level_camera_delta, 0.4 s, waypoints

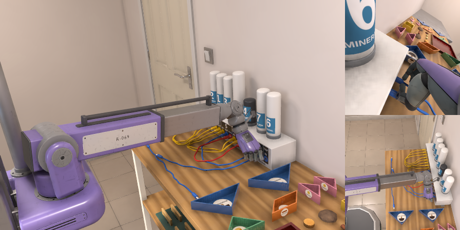R 263 736 1217, 11 97 21, 37 16 -92, 0, tips 16 35 103, 19 61 104, 7 35 82, -9 30 74, -18 32 65. Base. Camera 767, -4 38 92, 99 11 0

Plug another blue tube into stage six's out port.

R481495492504496490508t501493501i499505502m500501504r500501504l500501504 B500500500
